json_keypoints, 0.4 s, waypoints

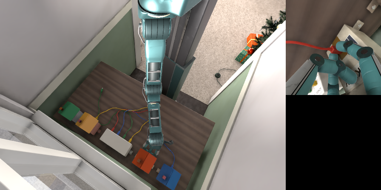R 369 269 45, 45 9 -89, 87 18 46, 23, tips 0 29 104, 13 7 154, -14 8 153. Base. Camera 463 308 1083, -29 -29 -91, -70 72 -1
{"arm": {"points": [315.1, 258.1, 151.6, 350.4, 265.6, 35.1, 387.7, 273.3, 54.8], "thumb": [0.0, 28.9, 103.7], "index": [12.7, 7.3, 154.0], "middle": [-13.5, 7.8, 153.2]}, "base": [0.0, 0.0, 0.000]}

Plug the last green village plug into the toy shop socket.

{"arm": {"points": [317.0, 258.2, 151.4, 348.6, 264.8, 32.9, 394.0, 274.1, 57.0], "thumb": [0.0, 28.9, 105.0], "index": [18.9, 11.2, 153.2], "middle": [-19.7, 11.4, 152.8]}, "base": [0.1, 0.0, 0.000]}
